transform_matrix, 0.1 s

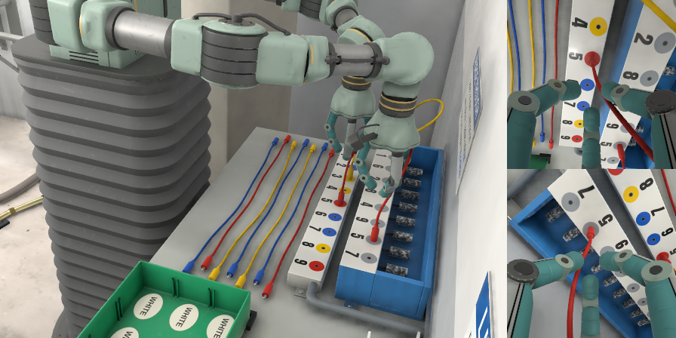R 644 -146 213, 1 0 -100, -42 91 0, 19, tips 0 -18 146, 15 9 146, -16 7 146. L 549 31 175, 1 0 -100, 76 65 1, 24, tips 0 20 146, 17 -10 147, -17 -10 147. Base. Camera 675 -996 730, -27 81 -52, 94 33 4
right matrix: -0.905 -0.425 0.011 0.644 -0.425 0.905 0.000 -0.146 -0.010 -0.005 -1.000 0.213; gripper: 0.019; thumb: 0.000 -0.018 0.146; index: 0.015 0.009 0.146; middle: -0.016 0.007 0.146
left matrix: -0.648 0.762 0.009 0.549 0.762 0.648 0.003 0.031 -0.004 0.009 -1.000 0.175; gripper: 0.024; thumb: 0.000 0.020 0.146; index: 0.017 -0.010 0.147; middle: -0.017 -0.010 0.147
base: 0.000 0.000 0.000

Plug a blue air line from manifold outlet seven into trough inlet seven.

right matrix: -0.894 -0.448 -0.002 0.618 -0.448 0.894 -0.011 -0.151 0.007 -0.008 -1.000 0.272; gripper: 0.023; thumb: 0.000 -0.019 0.146; index: 0.017 0.010 0.147; middle: -0.017 0.009 0.147
left matrix: -0.631 0.776 -0.004 0.528 0.776 0.631 0.010 0.040 0.011 0.003 -1.000 0.240; thumb: 0.000 0.020 0.147; index: 0.018 -0.011 0.147
